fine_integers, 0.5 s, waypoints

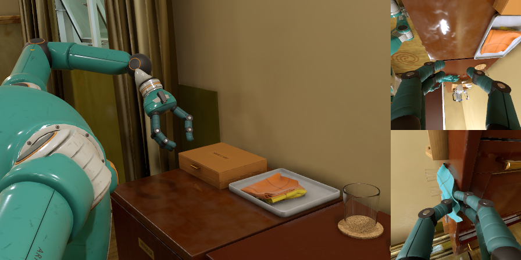R 329 -434 18, 91 30 -30, -29 -9 -95, 0, tips 0 -4 146, 12 5 147, -12 4 147. L 440 187 193, 15 -57 -81, 99 2 17, 40, tips 0 29 146, 12 -28 147, -12 -28 147. Base. Camera -85 -814 520, 48 84 -26, 85 -51 -7
32861,-43382,1809,-15939,11593,-8425,0,0,-442,14625,1151,483,14675,-1151,389,14731,43995,18667,19312,18462,17759,-4068,4031,0,2937,14572,1151,-2806,14668,-1152,-2801,14701,0,0,0

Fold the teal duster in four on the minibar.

33598,-43321,3316,-16308,12110,-8249,0,0,1300,13691,1152,-775,14097,-1152,-1046,14022,43997,18667,19313,18462,17758,-4068,4041,0,2946,14569,1151,-2814,14662,-1152,-2810,14695,-7,18,0
